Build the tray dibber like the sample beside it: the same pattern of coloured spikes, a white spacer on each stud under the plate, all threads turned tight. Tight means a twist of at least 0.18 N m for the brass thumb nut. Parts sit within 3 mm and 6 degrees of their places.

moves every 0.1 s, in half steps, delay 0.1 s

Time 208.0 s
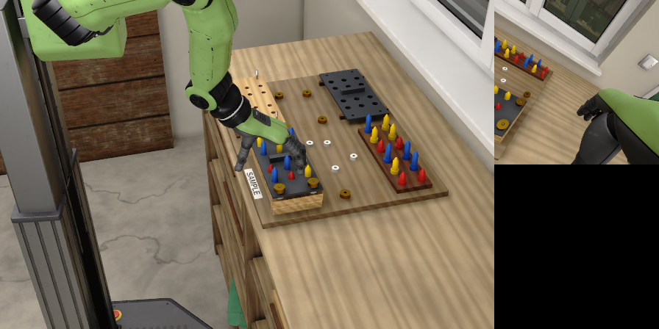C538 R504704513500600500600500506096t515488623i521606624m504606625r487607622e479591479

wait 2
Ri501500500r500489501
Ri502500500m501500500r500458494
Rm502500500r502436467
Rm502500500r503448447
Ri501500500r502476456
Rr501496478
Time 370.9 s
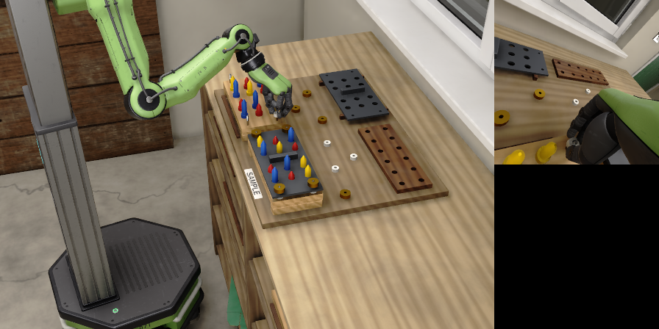C538 R512747627500600500588500453010t514532625i524557626m506558626r490541559e430717597

R501516502
R501506502
hold
hold
Rt500503499i500498499m500498499
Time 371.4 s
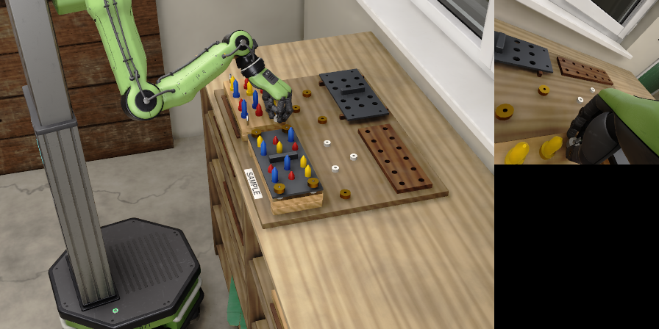C538 R512749627500600500589500455010t514532625i524557626m506558626r490541559e429717597

Rt501500500i500501500m500499500
Rt500498500i500502500m500502500
Rt500497500i500503500m500503500
Rt500496500i500504500m500505500
Rt500493500i500510500m500509500r500500502
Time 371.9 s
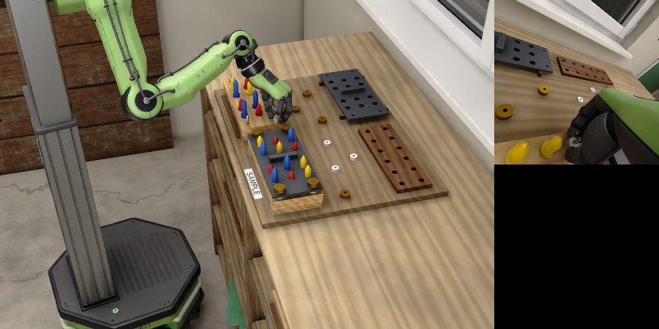C538 R512749627500600500589500455016t514529625i524560626m506561626r490541559e429717597

Rt500496500m500507500r500499504
Ri500506500r500499505
Rt501501500r500499504
hold
R500488500500502500500m501500500r500500502
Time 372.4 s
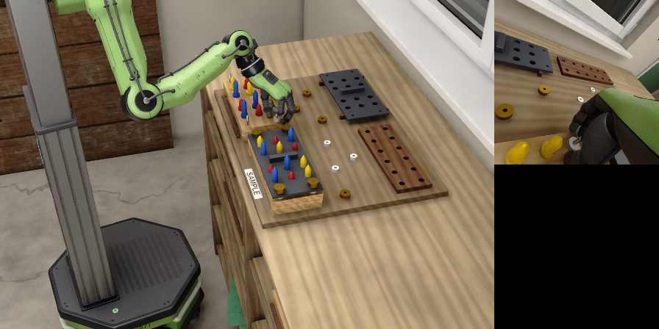C538 R512749627500600500589500455027t515526625i524568626m506568626r490540565e429717597

R500468500500508500500r500500501
R511452495500516500500
R529446487500524500500
R551462476500526500500
R573494465500522500500
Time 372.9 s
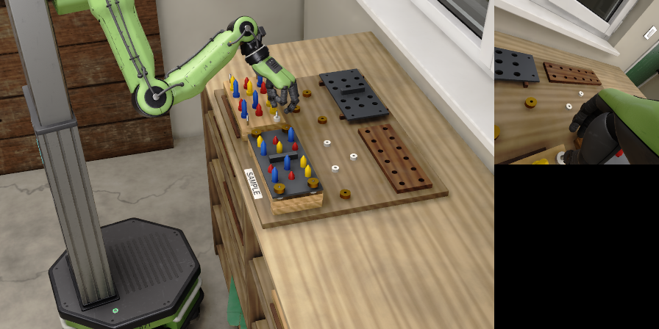C538 R518739624500600500581500441027t515526625i524568626m507568626r490540566e439715599

R585520457500516500500
R587528456500510500500
R583530458
R576532462
R556536470499498498500
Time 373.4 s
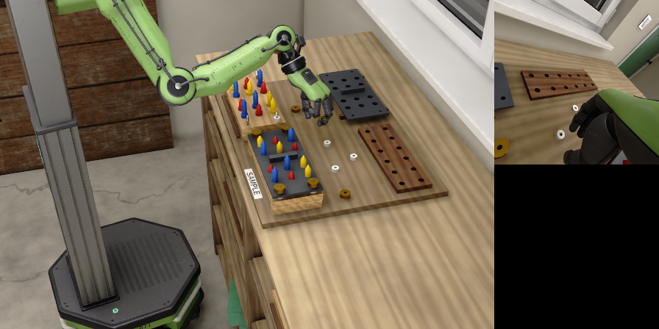C538 R542747613499600500576501435027t515526625i524568626m507568626r490540566e453710604

R530542482499494498500
R510534491499492498500
R499516496
R498504499
R500500500
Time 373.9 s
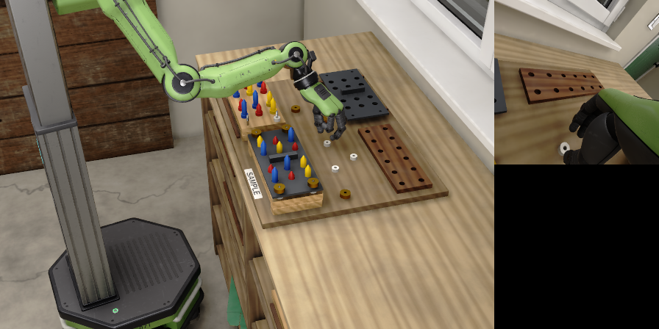C538 R544752611500600500578500437027t515526625i524568626m507568626r490540566e453710605

hold
R500504500
R500512500500498500500
R500520500500496500500
R501526502500494500500
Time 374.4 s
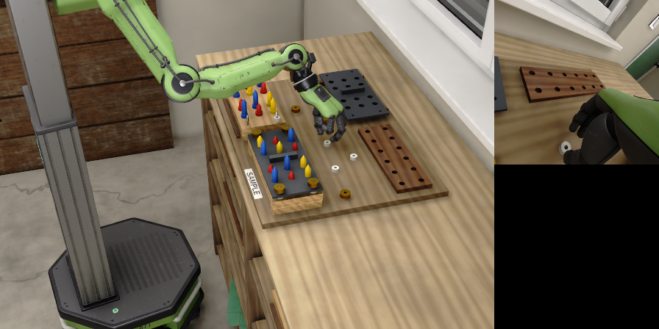C538 R544755611500600500579500439027t515526625i524568626m507568626r490540566e453711606

R500528500500494500500
R500526500500494500500
R500518500
hold
hold
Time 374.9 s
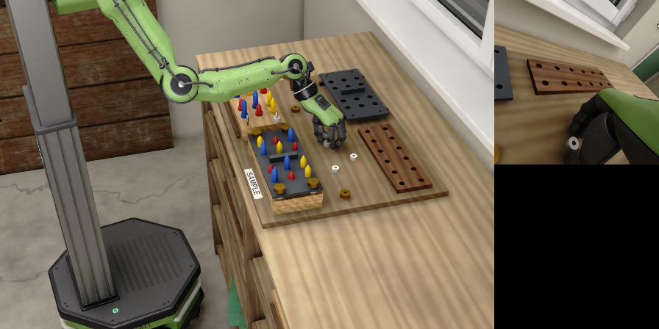C538 R545760611500600500581500442027t515526625i524568626m507568626r490540566e452711606

R500504500500500500500
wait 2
R499502498i500500499m499500499
hold
Rt501499500
hold
Ri500500501m501500501
hold
Rt501505500i500497501m500496501
Ri500495500m500495500
Rt500505500i500494500m500494500
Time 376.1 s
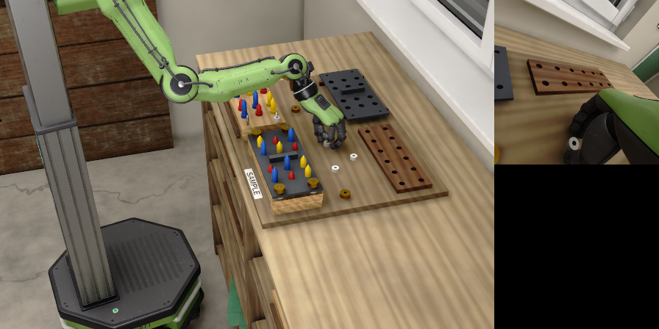C538 R545760611500600500581500442022t515529624i524567626m506565626r490540566e452711606

R498502501t500504500i500493500m500494500
Rt500504500i500493500m500494500
Rt500505500i500493500m500494500
Rt499500500i500492499m500499499
hold
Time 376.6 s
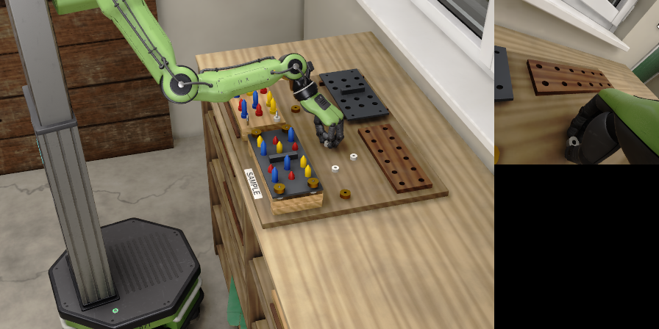C538 R545760611500600500581500442012t515531625i525557626m506559626r490540566e452711606

Rt500506498i499497498m500496498r500500499
Rt501509498r500500497
R500492500500502500500t501508498m500495499
R499476498500506500500r500500497
R495458510r500500497
